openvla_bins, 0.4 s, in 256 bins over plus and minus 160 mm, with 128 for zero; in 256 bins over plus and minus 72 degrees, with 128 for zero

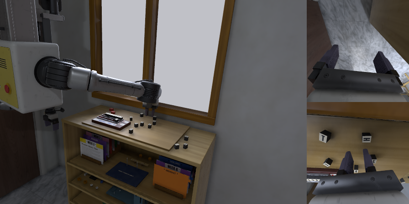R -23 80 1315, -7 95 29, 97 13 -20, 29. L -731 175 1431, -6 95 29, 81 22 -54, 94. Base. Camera 1326, 6 -95 -29

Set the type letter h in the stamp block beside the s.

145 131 137 127 141 132 78 128 128 128 128 128 128 255 128 128 128
